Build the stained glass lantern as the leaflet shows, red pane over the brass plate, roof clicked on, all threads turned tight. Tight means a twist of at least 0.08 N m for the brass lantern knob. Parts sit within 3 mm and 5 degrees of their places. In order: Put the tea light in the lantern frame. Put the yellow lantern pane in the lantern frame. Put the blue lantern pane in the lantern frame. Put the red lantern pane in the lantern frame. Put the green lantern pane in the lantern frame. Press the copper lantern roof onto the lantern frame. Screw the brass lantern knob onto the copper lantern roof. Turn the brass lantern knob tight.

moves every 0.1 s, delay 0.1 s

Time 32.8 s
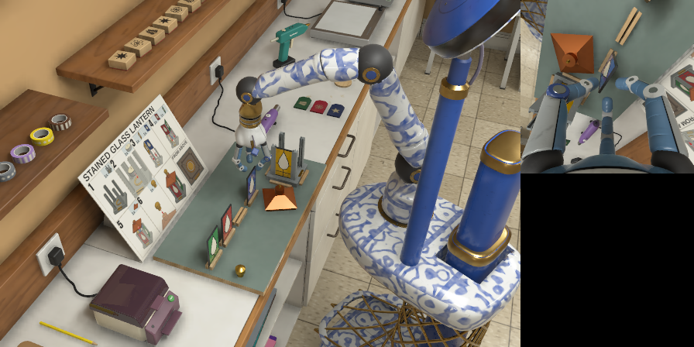C541 R494771569500600500407500538030t500477647i519511646m480512647e567679551

hold
Rt500503500i498499500m502498500
R500503499t500505500i496498500m504497500
R500508499500501500500t500505500m504497500
R499515499t500505500i496497500m505498500
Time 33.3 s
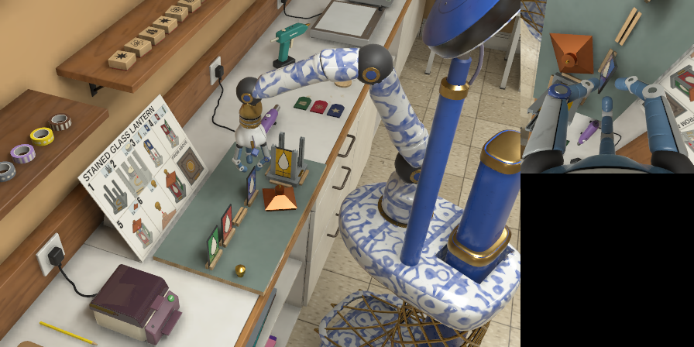C541 R494772569500600500407500538026t500480647i518511646m481511647e567679551

R500519499t500505500i496497500m505498500
R500517500t500505500i496497500m505498500
R500511500t500505500i496498500m505497500
Rt500505500i496498500m505497500
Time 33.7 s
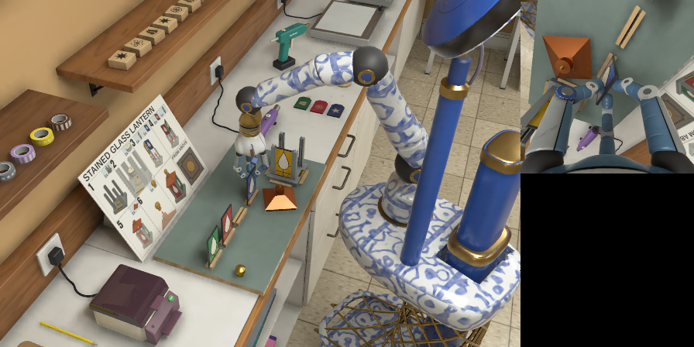C541 R493779568500600500408500538014t500486647i513508647m487508647e564681551

R501501500t500506500i496498500m505497500
Rt500500499i500499500m505496500
Rm506496499
Rt500510496i491494495m510493494
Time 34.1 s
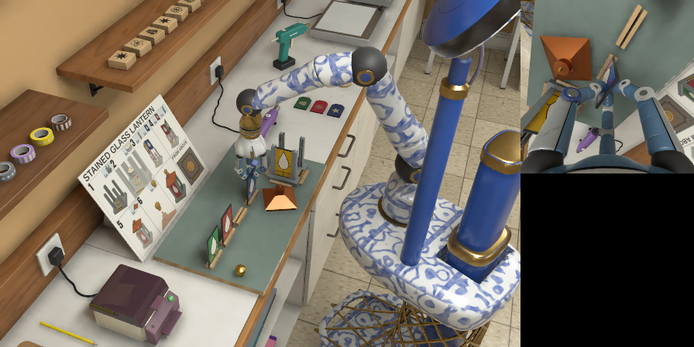C541 R493780568500600500408500538007t500489648i510507647m491507648e564681551

Rt500525486i473484480m526484478
R500499500t500536474i462478462m536477459
R500493500t500537469i462476457m537475453
R500485501i463477457m537475455
